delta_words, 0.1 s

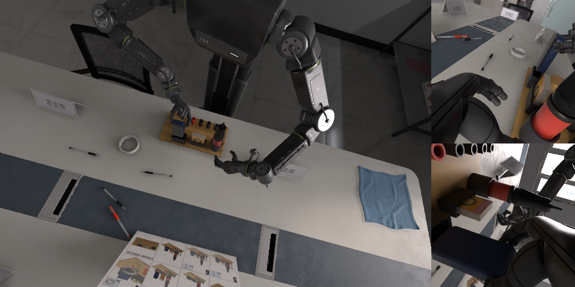R -53 764 410, -21 51 -84, 97 0 -24, 47, tips 11 10 104, 20 69 105, 5 70 105, -9 36 47, -18 35 42. L 150 819 296, -21 62 76, 91 -15 37, 58, tips 13 -4 105, 20 -75 105, 5 -75 105, -8 -33 55, -18 -33 50. Base. Camera 935, 12 91 39, 99 -14 0

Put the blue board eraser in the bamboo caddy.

R down 2 ccw 1 tipright 1 close 14t502516498i499490499m500493499r500499500l500500500 L right 0 open 1t500500500i500500500m500500500r500499501l500500500
